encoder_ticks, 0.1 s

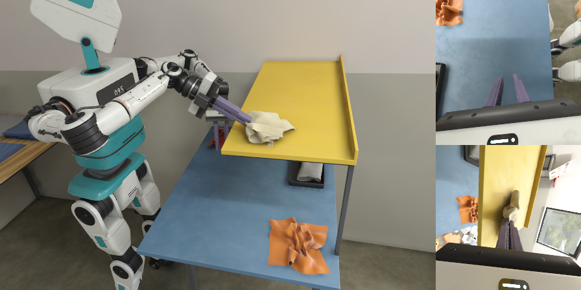R joints 102 24 -85 102 48 -80 -16, 628 -40 421, 84 9 -53, 53 5 85, 3. L joints 69 74 -86 114 96 -57 -40, 411 249 115, 11 -42 -90, -96 -27 1, 28. Torso joints 405. Base. Camera 887 -815 841, -36 77 -52, 92 37 -9
3211,2325,1086,3206,2591,1142,1870,3,2837,2893,1072,3344,3135,1396,1587,28,405,0,0,2048

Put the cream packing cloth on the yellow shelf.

3202,2339,1079,3252,2565,1128,1902,0,2838,2893,1072,3344,3135,1395,1588,28,405,0,0,2048
